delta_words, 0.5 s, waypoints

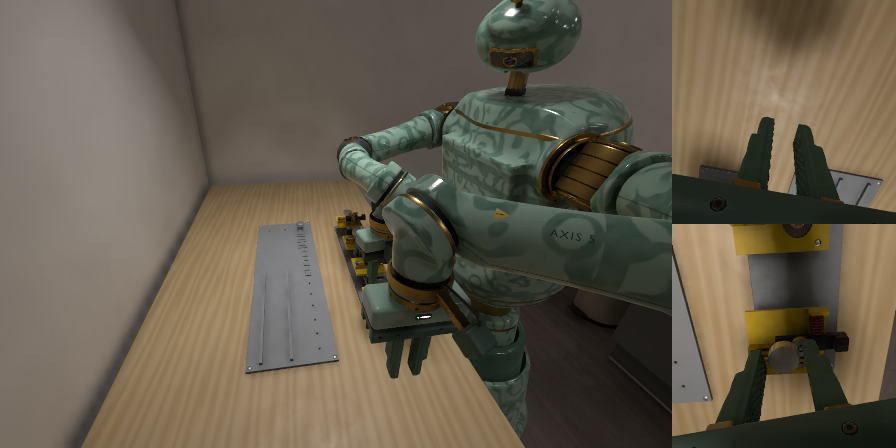R 102 410 526, 1 100 0, 94 -1 34, 32. L 93 348 274, 0 100 1, -99 0 -17, 18. Base. Camera 495, 1 47 88, 100 -1 0

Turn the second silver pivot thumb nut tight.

R right 0 ccw 65 L right 0 B500500500
